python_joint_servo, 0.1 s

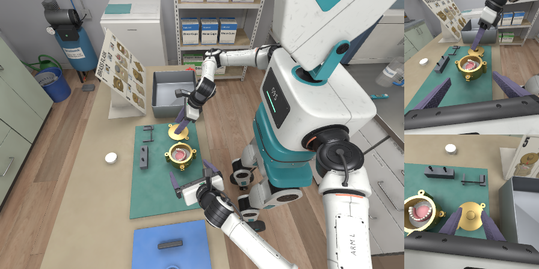R joints 65 34 -73 120 -134 97 76, 480 -110 940, 47 0 -88, 1 -100 0, 57. L joints 62 74 -80 123 -74 30 -39, 427 127 965, 30 -76 -57, -93 -37 0, 128. Torso joints 392. Base. Camera 419 445 1615, -6 -60 -80, -100 5 4
right.servo_j([1.143, 0.593, -1.273, 2.096, -2.338, 1.685, 1.332])
right.gripper.move(0.057)
left.servo_j([1.079, 1.297, -1.391, 2.147, -1.291, 0.531, -0.687])
left.gripper.move(0.128)
torso.move(0.392)
base.move(0.000, 0.000, 0.000)

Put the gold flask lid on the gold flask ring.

right.servo_j([1.139, 0.594, -1.275, 2.095, -2.343, 1.682, 1.333])
right.gripper.move(0.051)
